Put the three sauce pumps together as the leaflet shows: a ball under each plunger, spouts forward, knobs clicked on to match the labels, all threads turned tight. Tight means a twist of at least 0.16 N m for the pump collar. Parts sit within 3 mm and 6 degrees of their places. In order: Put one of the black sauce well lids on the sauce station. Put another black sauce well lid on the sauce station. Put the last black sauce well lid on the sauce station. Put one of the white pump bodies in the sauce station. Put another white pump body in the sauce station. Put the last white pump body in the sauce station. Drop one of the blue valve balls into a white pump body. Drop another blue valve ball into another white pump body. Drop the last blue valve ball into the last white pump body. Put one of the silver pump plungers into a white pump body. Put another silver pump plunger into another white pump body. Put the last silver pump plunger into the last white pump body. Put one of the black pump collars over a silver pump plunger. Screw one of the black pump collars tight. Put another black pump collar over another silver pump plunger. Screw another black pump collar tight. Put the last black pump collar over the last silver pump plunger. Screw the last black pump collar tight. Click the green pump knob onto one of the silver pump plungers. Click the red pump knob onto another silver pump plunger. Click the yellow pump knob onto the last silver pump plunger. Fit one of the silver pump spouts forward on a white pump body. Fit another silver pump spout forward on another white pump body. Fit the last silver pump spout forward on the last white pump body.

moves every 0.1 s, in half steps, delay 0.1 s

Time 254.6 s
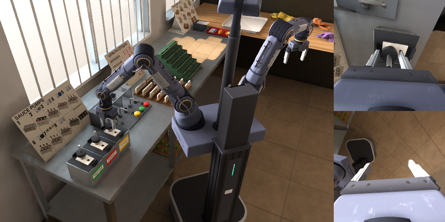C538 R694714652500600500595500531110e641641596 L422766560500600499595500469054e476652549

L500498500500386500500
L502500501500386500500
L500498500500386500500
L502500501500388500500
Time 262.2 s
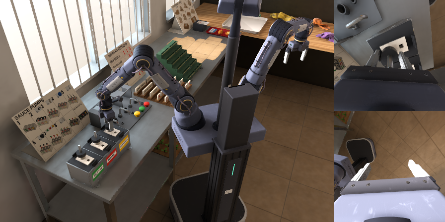C538 R694714652500600500595500531110e641641596 L422767560500600499554499416055e475653548

L501450503502498501500
L506424513502490501500
L515414529500478500500
L521440543500468500500
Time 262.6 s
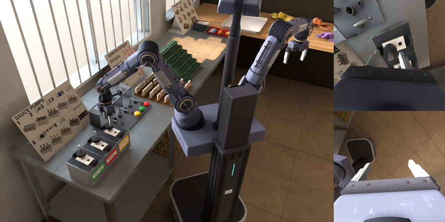C538 R694714652500600500595500531110e641641596 L422756561499600500558500419055e481649550

L525474551500462500500
L527504556501460498500
L528516560501460498497
L532530568501460498500
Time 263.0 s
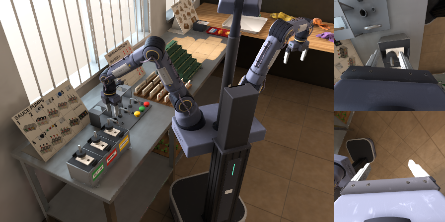C538 R694714652500600500595500531110e641641596 L428752574500600500580500440055e487646553

L534536573500460500500
L536542578500460500500
L536544578500460500500e460522499
L536546580502460501500
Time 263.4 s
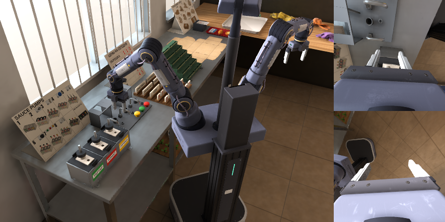C538 R694714652500600500595500531110e641641596 L435759587500600499592500461052e483647554

L536546580502458501500
L536544578500460500500
L536544580500458500500
L536544578500458500500
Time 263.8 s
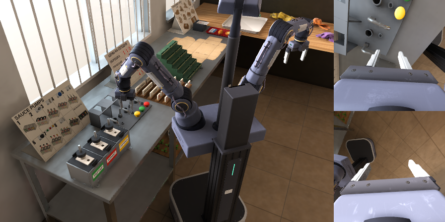C538 R694714652500600500595500531110e641642596 L442768604500600499599500488052e473653557

L538544581502458501500
L536544578502460501500
L538544581502460501500
L538544579500458500500
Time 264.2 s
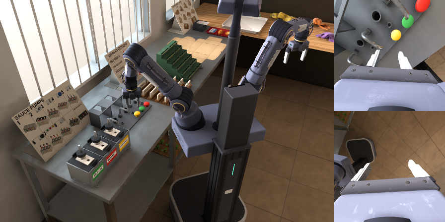C538 R694714652500600500595500531110e641642596 L450778620500600500598500517052e464660568

L535544576500460500500
L534544573500460500500
L530540565502462501500
L524536548502470501500e492532552
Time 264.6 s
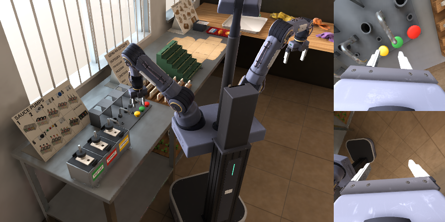C538 R694714652500600500595500531110e641642596 L457787636500600499590500544052e460668584

L517532531502482501500
L507520515500492500500
hold
L501500498
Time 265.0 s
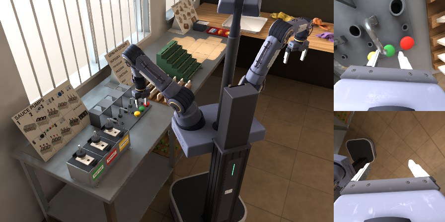C538 R694714652500600500595500531110e641642596 L460793642500600500584500554052e459673593

hold
L501500498
L501512496
L502526494502500501500
L501534496
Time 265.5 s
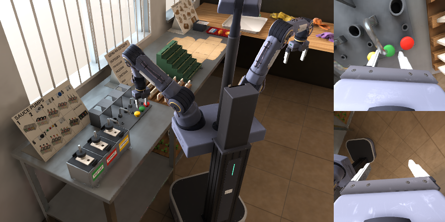C538 R694714652500600500595500531110e641642596 L460794642500600500584500554052e458674593

L501532498
L499520497
hold
L501498498
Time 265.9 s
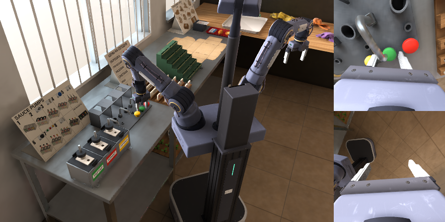C538 R694714652500600500595500531110e641642596 L460800642500600500584500554052e457677596

L500498500500500500472
hold
hold
hold
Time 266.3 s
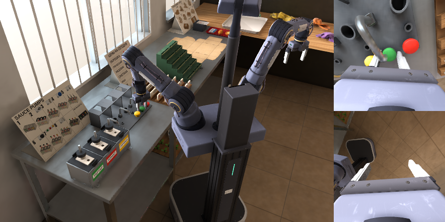C538 R694714652500600500595500531110e641642596 L460800642500600500584500554038e457678596

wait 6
L501498496
hold
hold
hold
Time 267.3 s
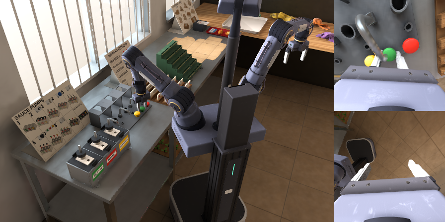C538 R694714652500600500595500531110e641642596 L460800642500600500584500554038e457677596

L505484493
L509468486
L510452482
L510440482
L507418486
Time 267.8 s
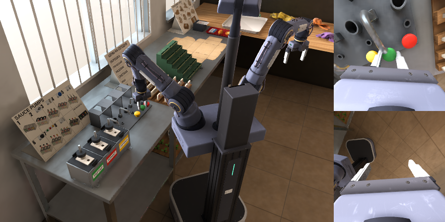C538 R694714652500600500595500531110e641642596 L462793639500600500584500554038e460670591

L503398492
L501388498e532448439
L499386497e535452442
L495384490
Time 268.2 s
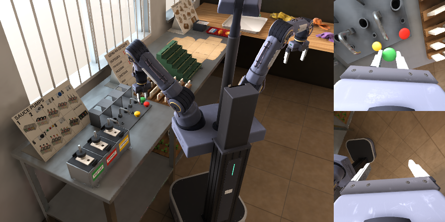C538 R694714652500600500595500531110e641642596 L462775638500600500584500554038e465662582

L490388480501496498500
L480404455501492498500
L465424431500490500500
L455450408500488500500
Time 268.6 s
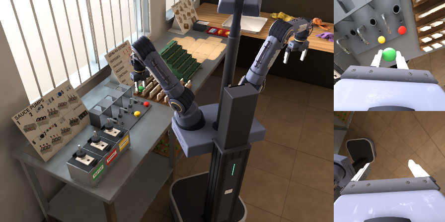C538 R694714652500600500595500531110e641642596 L460753634500600501583499556038e475652569

L450470400498488499500
L449488398498488499500
L447496395498488499500
L446498393500488500500
